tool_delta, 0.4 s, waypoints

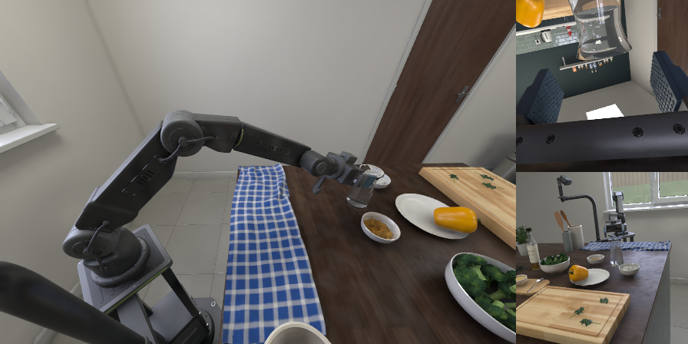R 310 320 440, 87 37 32, -35 0 94, 94. Camera 492, 0 59 81, 100 0 0

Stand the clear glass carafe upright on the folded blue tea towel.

R500499586
